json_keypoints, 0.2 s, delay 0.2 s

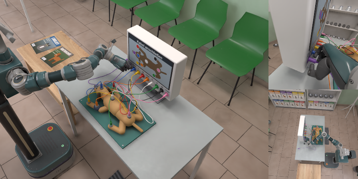R 702 -304 115, 52 -23 -83, 2 -96 28, 13, tips 18 27 106, 17 67 108, 7 44 74, -10 39 64, -22 39 58. Base. Camera -63 -1235 1209, 45 51 -74, 75 -66 0
{"arm": {"points": [640.5, -277.0, 213.6, 702.1, -288.7, 110.0, 702.9, -320.1, 119.2], "thumb": [17.6, 27.5, 106.2], "index": [17.3, 66.7, 107.8], "middle": [6.7, 43.7, 73.5], "ring": [-10.0, 39.1, 63.7], "little": [-21.6, 39.2, 58.4]}, "base": [0.0, 0.0, 0.000]}

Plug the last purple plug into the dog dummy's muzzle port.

{"arm": {"points": [624.4, -271.6, 238.1, 685.9, -282.3, 134.3, 686.8, -314.1, 143.4], "thumb": [17.5, 27.6, 106.2], "index": [17.2, 66.4, 107.6], "middle": [6.7, 43.8, 73.7], "ring": [-10.0, 40.2, 65.9], "little": [-20.6, 39.0, 59.7]}, "base": [0.1, 0.0, 0.000]}
